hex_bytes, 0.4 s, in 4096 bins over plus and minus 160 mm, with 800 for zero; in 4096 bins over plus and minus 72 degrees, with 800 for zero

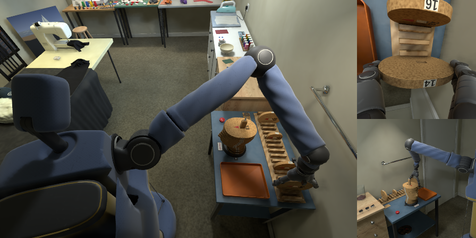R 592 966 306, 23 97 -2, 97 -23 -7, 152, tips 0 -96 174, 15 93 176, -15 98 175. Base. Camera 1060, -4 77 64, 100 5 0

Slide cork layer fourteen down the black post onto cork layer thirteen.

8048067EB80080080005B8008B98448007A682C8006FF85C800800800
